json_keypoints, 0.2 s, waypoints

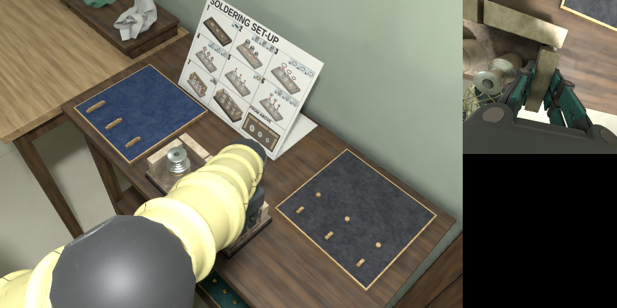R 605 -417 89, 0 0 -100, -18 -98 0, 24. Camera 199 -687 977, 49 36 -79, 60 -80 0
{"arm": {"points": [605.3, -417.2, 208.5, 609.2, -395.9, 88.5, 601.6, -438.8, 88.5]}}

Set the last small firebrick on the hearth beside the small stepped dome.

{"arm": {"points": [606.5, -418.8, 194.5, 609.5, -402.8, 74.5, 603.7, -435.0, 74.5]}}
